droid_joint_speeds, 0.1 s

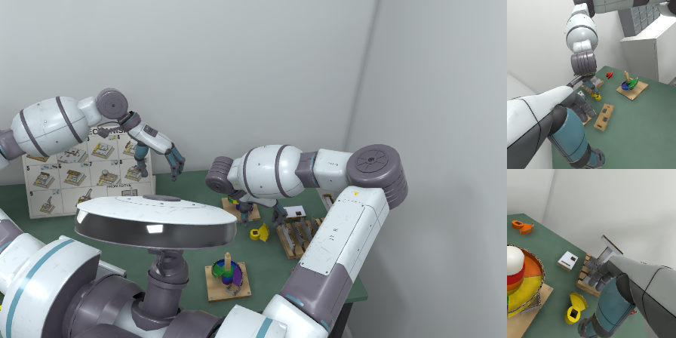R joints 149 16 -114 111 -95 101 -30, 673 -5 80, 2 -5 -100, 50 -87 5, 73, tips 21 11 153, 33 104 154, 9 105 155. L joints 149 79 -95 117 121 -71 -31, 589 312 233, -1 -1 -100, -35 94 -1, 71, tips 21 -12 154, 34 -104 155, 9 -104 154. Torso joints 273. Base. Camera -194 -293 979, 75 28 -60, 38 -92 5

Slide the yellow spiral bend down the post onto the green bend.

[-0.14, -0.07, -0.07, -0.11, -0.12, -0.07, 0.01, 0.39, 0.000, 0.000, 0.000, 0.000, 0.000, 0.000, 0.000, 0.000, 0.000, -0.01, -0.01, 0.00, -0.01, 0.00, 0.00, -0.01, 0.40, 0.000, 0.000, 0.000, 0.000, 0.000, 0.000, 0.000, 0.000, 0.000, 0.000, 0.000, 0.000, 0.00]
